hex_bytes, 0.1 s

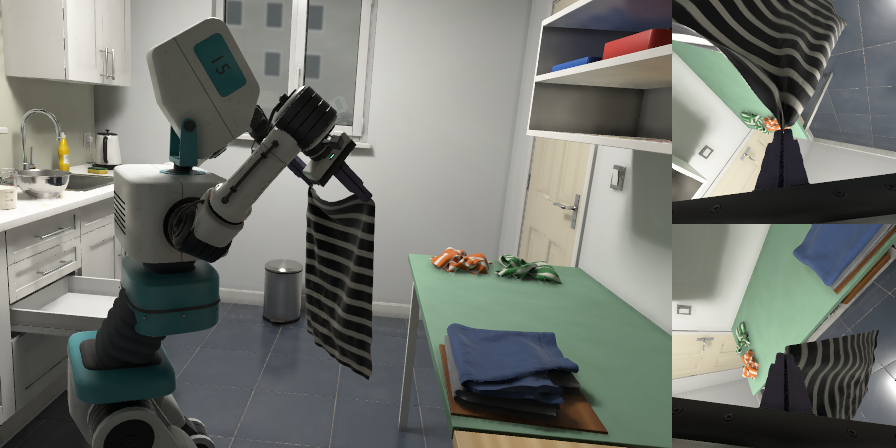R 85 196 1307, 66 64 40, -55 77 -33, 2. L -59 196 1545, 66 64 40, -75 54 37, 3. Base. Camera 1353, 1 20 98, 100 -7 0

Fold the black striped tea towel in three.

800800800800800800FFF800800800800800800FFF8008008D0
